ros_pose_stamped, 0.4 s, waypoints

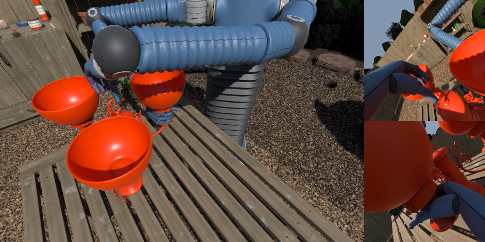R 584 -281 157, 41 91 -1, 91 -41 0, 25, tips 15 7 146, 22 50 141, 6 43 138, -11 55 137. L 713 -424 335, -16 -22 -96, 54 79 -27, 44, tips 15 -12 144, 23 -71 142, 6 -72 142, -10 -72 137. Camera 1111 -133 651, -70 -14 -70, -17 99 -3
right_pose: {position: {x: 0.5843, y: -0.2810, z: 0.1571}, orientation: {x: -0.595, y: -0.385, z: -0.593, w: 0.382}}
right_gripper: {position: 0.0246}
right_thumb: {thumb_x: 0.0147, thumb_y: 0.0066, thumb_z: 0.1456}
right_index: {index_x: 0.0221, index_y: 0.0497, index_z: 0.1406}
right_middle: {middle_x: 0.0057, middle_y: 0.0427, middle_z: 0.1382}
right_ring: {ring_x: -0.0105, ring_y: 0.0549, ring_z: 0.1373}
left_pose: {position: {x: 0.7128, y: -0.4239, z: 0.3346}, orientation: {x: -0.293, y: -0.946, z: 0.131, w: 0.043}}
left_gripper: {position: 0.0442}
left_thumb: {thumb_x: 0.0153, thumb_y: -0.0123, thumb_z: 0.1442}
left_index: {index_x: 0.0228, index_y: -0.0714, index_z: 0.1421}
left_middle: {middle_x: 0.0059, middle_y: -0.0715, middle_z: 0.1421}
left_ring: {ring_x: -0.0103, ring_y: -0.0719, ring_z: 0.1371}

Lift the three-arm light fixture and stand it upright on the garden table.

right_pose: {position: {x: 0.5838, y: -0.2812, z: 0.1551}, orientation: {x: -0.593, y: -0.383, z: -0.595, w: 0.383}}
right_gripper: {position: 0.0095}
right_thumb: {thumb_x: 0.0132, thumb_y: 0.0202, thumb_z: 0.1464}
right_index: {index_x: 0.0197, index_y: 0.0344, index_z: 0.1346}
right_middle: {middle_x: 0.0057, middle_y: 0.0426, middle_z: 0.1381}
right_ring: {ring_x: -0.0110, ring_y: 0.0543, ring_z: 0.1371}
left_pose: {position: {x: 0.7171, y: -0.4232, z: 0.2901}, orientation: {x: -0.287, y: -0.948, z: 0.131, w: 0.041}}
left_thumb: {thumb_x: 0.0153, thumb_y: -0.0108, thumb_z: 0.1436}
left_index: {index_x: 0.0228, index_y: -0.0713, index_z: 0.1421}
left_middle: {middle_x: 0.0059, middle_y: -0.0714, middle_z: 0.1420}
